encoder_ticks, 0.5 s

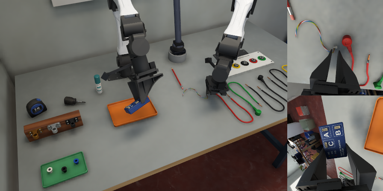R joints 0 -11 115 40 82 -101, 433 -319 167, 58 14 -80, -78 -19 -60, 54. L joints 40 28 91 53 85 26, 330 27 26, 5 -16 -99, 25 96 -14, 16. Camera 1023 -448 751, -71 17 -68, 26 97 -2
2049,1918,3359,2504,2984,902,54,2506,2368,3083,2649,3015,2344,16

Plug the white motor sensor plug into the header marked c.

2049,1918,3359,2504,2984,902,44,2472,2346,3137,2576,2919,2303,16
